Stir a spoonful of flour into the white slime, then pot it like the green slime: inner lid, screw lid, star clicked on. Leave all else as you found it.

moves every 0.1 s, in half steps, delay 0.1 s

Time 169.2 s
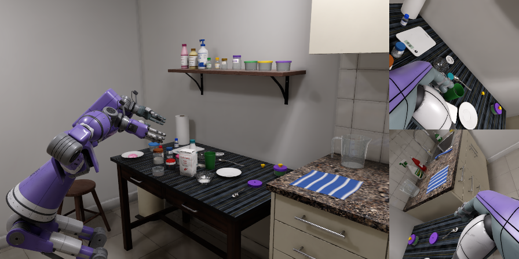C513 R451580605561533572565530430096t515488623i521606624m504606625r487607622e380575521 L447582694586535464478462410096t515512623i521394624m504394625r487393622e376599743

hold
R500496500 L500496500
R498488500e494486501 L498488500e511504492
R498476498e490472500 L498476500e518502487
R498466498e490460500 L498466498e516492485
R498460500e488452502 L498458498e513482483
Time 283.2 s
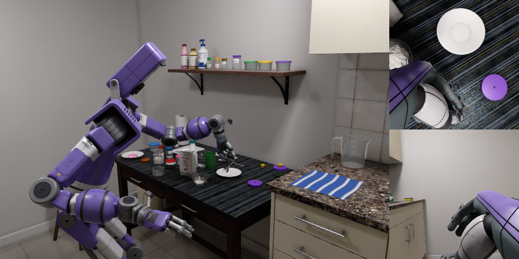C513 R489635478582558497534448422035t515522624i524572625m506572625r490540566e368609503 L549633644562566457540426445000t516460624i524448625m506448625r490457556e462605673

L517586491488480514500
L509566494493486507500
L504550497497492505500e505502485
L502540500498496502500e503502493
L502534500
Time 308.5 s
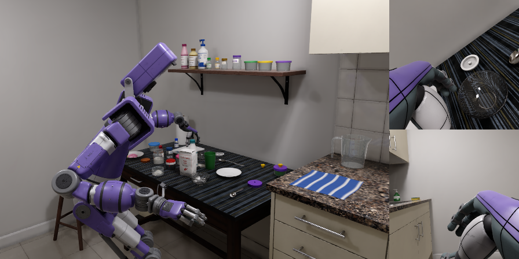C513 R501635498582558497534448422035t515522624i524572625m506572625r490540566e380609523 L492644771500600500426500433081t515501624i523406625m506405625r490460566e402591731

B525533500
B522529500
B520526500
B517521500
B512515500
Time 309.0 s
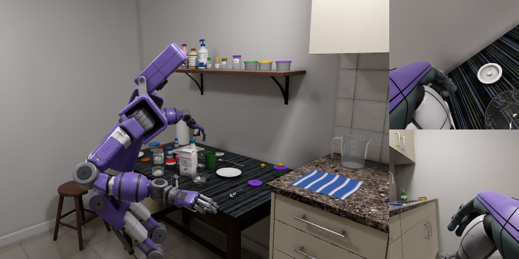C513 R512635517582558497534448422035t515522624i524572625m506572625r490540566e391609542 L503644790500600500426500433081t515501624i523406625m506405625r490460566e413591750

B507510500
hold
hold
hold
hold
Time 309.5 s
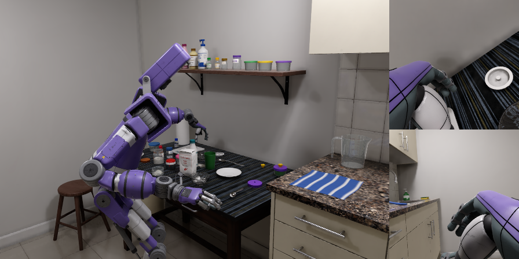C513 R515635522582558497534448422035t515522624i524572625m506572625r490540566e394609547 L506644795500600500426500433081t515501624i523406625m506405625r490460566e416591755

hold
hold
hold
L504502499
L519512503
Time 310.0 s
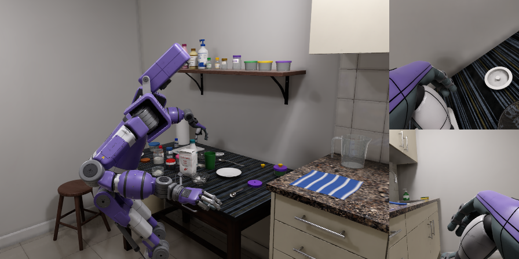C513 R515635522582558497534448422035t515522624i524572625m506572625r490540566e394609547 L506644795500600500426500433081t515501624i523406625m506405625r490460566e416591755

L538522506
L554532507
L565540509
L573542510
L574542507
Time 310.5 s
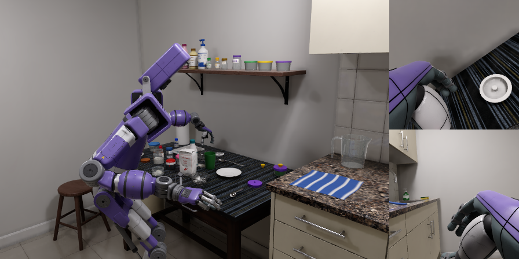C513 R515635522582558497534448422035t515522624i524572625m506572625r490540566e394609547 L519652796500600500426500433081t515501624i523406625m506405625r490460566e428593756

L562536506
L543526503
L522514500
hold
hold
